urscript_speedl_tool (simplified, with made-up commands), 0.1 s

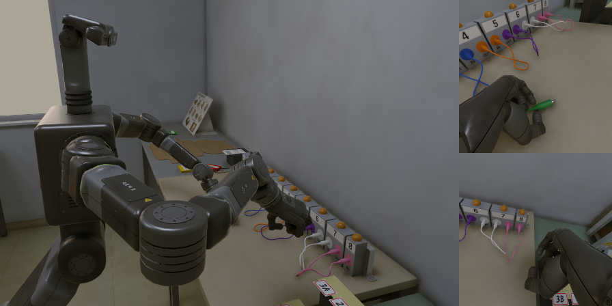R 150 459 805, 0 95 32, 100 0 -2, 12, tips 18 27 106, 17 66 108, 6 43 74, -10 40 66, -22 39 59. L -21 656 1182, -10 88 -46, -97 0 22, 7, tips 18 -31 105, 18 -62 107, 6 -43 74, -10 -40 66, -21 -39 60. Base. Camera 652, 0 30 95, 100 -1 0

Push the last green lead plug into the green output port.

right: speedl(in_tool([0.000, 0.000, 0.000, 0.00, 0.00, 0.00]), a=5)
right: rq_move(223)
right: set_thumb([0.000, 0.000, 0.000])
right: set_index([0.000, 0.000, 0.000])
right: set_middle([0.000, 0.000, 0.000])
right: set_ring([0.000, 0.000, 0.000])
right: set_little([0.000, 0.000, 0.000])
left: speedl(in_tool([0.000, 0.000, 0.000, 0.00, 0.00, 0.00]), a=5)
left: rq_move(254)
left: set_thumb([0.005, -0.034, -0.011])
left: set_index([0.006, 0.027, -0.015])
left: set_middle([0.003, 0.004, -0.025])
left: set_ring([0.000, 0.000, -0.016])
left: set_little([0.001, 0.001, -0.014])
set_base([0.000, 0.000, 0.00])
